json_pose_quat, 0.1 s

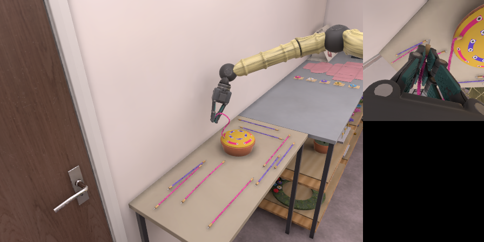R 920 -153 199, 7 45 -89, -80 -51 -32, 6. Base. Camera 282 865 847, 56 -68 -48, -79 -61 -8
{"arm": {"position": [0.920, -0.153, 0.199], "rotation": [0.225, -0.864, 0.443, 0.074], "gripper": 0.006}, "base": [0.000, 0.000, 0.000]}

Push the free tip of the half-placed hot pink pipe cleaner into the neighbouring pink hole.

{"arm": {"position": [0.923, -0.183, 0.201], "rotation": [0.237, -0.784, 0.557, 0.133], "gripper": 0.000}}
